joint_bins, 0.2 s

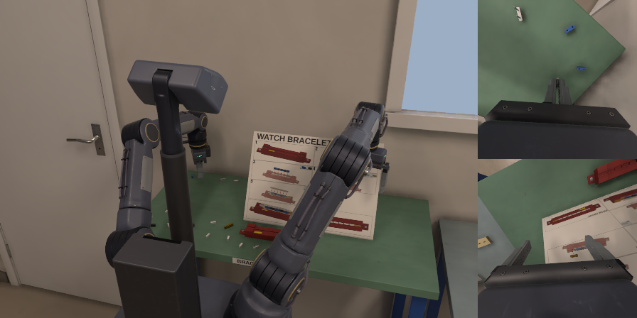R joints 18 12 11 77 -22 88 7, 441 -378 181, 0 0 -100, 26 97 0, 110. L joints -1 48 4 58 -23 77 -52, 612 222 37, 0 0 -100, 88 47 0, 5. Torso joints 483. Base. Camera -766 -379 887, 84 27 -47, 29 -96 -3

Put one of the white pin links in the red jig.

128 128 128 128 128 128 128 255 121 110 131 151 127 127 130 0 128 128 128 128
